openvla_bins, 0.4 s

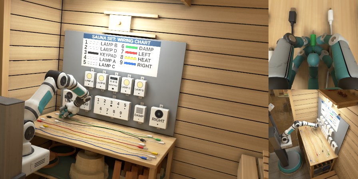R -520 198 1980, -70 62 35, 70 55 44, 20, tips 0 -24 147, 24 -8 147, 6 6 147, 13 -17 93, -9 -4 147. Base. Camera 609, 11 -98 -17

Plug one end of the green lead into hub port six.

128 128 128 128 128 128 29 128 128 128 128 128 128 128 128 128 128 128 128 128 129 129 128 128 128
